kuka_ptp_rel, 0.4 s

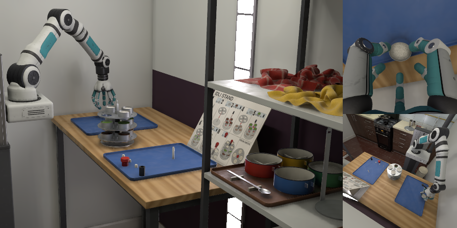R joints -33 40 92 0 45 -73, 559 329 84, 5 3 -100, -28 96 1, 66, tips 0 -41 147, 39 -13 146, 24 33 147, -24 33 147, -39 -13 146. Torso joints 724. Base. Camera -348 -2232 707, 45 86 -24, 89 -46 2

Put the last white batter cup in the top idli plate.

PTP_REL {A1 0.05, A2 2.38, A3 -0.04, A4 0.00, A5 -2.32, A6 -0.05}
GRIP(66.6)
